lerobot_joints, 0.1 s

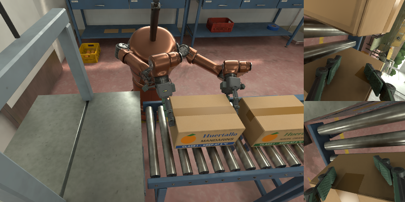R joints 120 -8 28 57 -17 -113 -76, 897 19 133, 43 18 -88, -90 -2 -44, 94. L joints 66 68 5 97 -120 71 108, 875 346 120, 87 -18 -45, 46 2 89, 67. Torso joints 25. Camera 1382 -111 740, -71 7 -71, 8 100 1
{"right_j1.pos": 119.5, "right_j2.pos": -8.1, "right_j3.pos": 28.0, "right_j4.pos": 57.4, "right_j5.pos": -17.1, "right_j6.pos": -112.9, "right_j7.pos": -76.1, "right_grip.pos": 68, "left_j1.pos": 65.6, "left_j2.pos": 67.5, "left_j3.pos": 4.7, "left_j4.pos": 97.3, "left_j5.pos": -119.7, "left_j6.pos": 71.3, "left_j7.pos": 107.9, "left_grip.pos": 49, "t1.pos": 25.3}

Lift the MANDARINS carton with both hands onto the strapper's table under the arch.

{"right_j1.pos": 119.9, "right_j2.pos": -8.9, "right_j3.pos": 28.7, "right_j4.pos": 58.8, "right_j5.pos": -15.6, "right_j6.pos": -112.7, "right_j7.pos": -75.9, "right_grip.pos": 70, "left_j1.pos": 66.5, "left_j2.pos": 66.6, "left_j3.pos": 4.5, "left_j4.pos": 97.3, "left_j5.pos": -117.4, "left_j6.pos": 70.1, "left_j7.pos": 105.9, "left_grip.pos": 51, "t1.pos": 26.5}
